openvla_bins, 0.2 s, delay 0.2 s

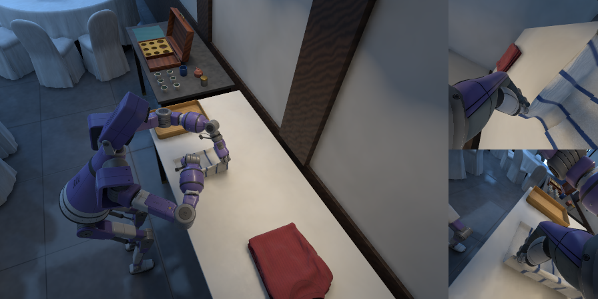R -212 132 1637, -2 72 69, -37 -65 67, 0, tips 14 42 125, 22 49 125, 3 49 126, -13 47 122. L -3 70 1703, 22 64 74, -35 -66 67, 0, tips 12 -42 125, 21 -50 125, 3 -52 126, -13 -47 122. Base. Camera 1416, 4 -66 -75

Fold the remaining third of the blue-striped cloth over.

122 120 136 119 131 125 0 128 128 128 128 128 128 128 128 128 128 128 128 123 119 137 120 132 127 0 129 122 124 127 131 126 128 130 127 128 128 128 128 128 128
